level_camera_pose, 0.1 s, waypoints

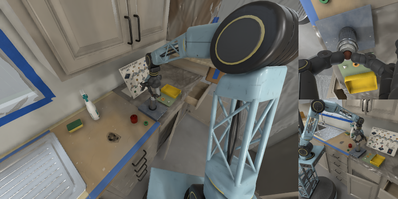R 27 545 611, -1 100 0, -53 -1 85, 11, tips 0 -19 158, 30 103 173, 0 15 160, -30 105 171. Base. Head 10 44. Camera 1640, 0 70 72, 100 0 0
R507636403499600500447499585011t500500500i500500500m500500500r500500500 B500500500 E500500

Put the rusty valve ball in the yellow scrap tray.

R507635403500600500447500585000t500506497i500496502m500492496r500492504 B499500500
